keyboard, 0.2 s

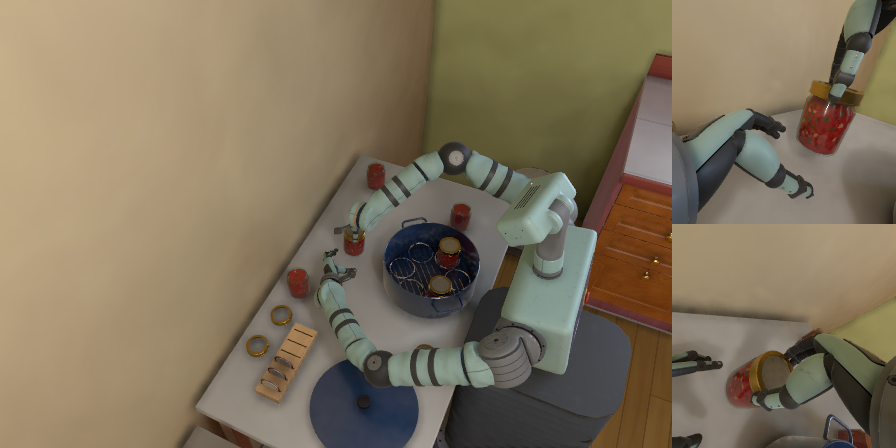R 5 1374 1146, -1 100 0, -11 0 99, 57, tips 23 4 105, 16 75 105, 2 72 105. L -34 1459 1095, 57 55 61, 67 12 -73, 76, tips 11 4 104, 18 -85 106, 3 -85 106. Base. Camera 2345, -3 76 65, 100 4 0

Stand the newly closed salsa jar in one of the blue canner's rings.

R> d18 r45 s2 q13 x15 thumb -1 0 0 middle 1 -1 0 L> a12 r5 s26 k5 e5 j14 z4 middle 0 1 0
